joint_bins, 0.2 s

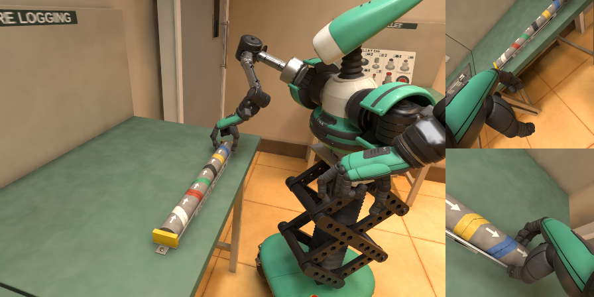R joints 129 38 -118 131 67 -87 121, 442 -115 34, -1 -1 -100, 88 -48 0, 43, tips 15 16 124, 23 75 125, 6 74 125, -10 42 56, -22 42 51. L joints 92 125 -62 126 128 -72 -36, 319 400 162, -1 0 -100, -77 63 0, 68, tips 15 -5 125, 24 -88 126, 6 -89 125, -10 -40 66, -22 -39 59. Torso joints 180. Base. Camera 662 750 478, -21 -87 -45, -98 22 4

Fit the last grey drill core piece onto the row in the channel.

128 128 128 128 128 128 128 127 128 126 128 128 131 128 128 131 128 128 128 128 128 128 128 128 128 128 128 128 128 128 181 128 128 128 128 128 128 128 128 128 128 128 128 128 128 128 128 128 128 128
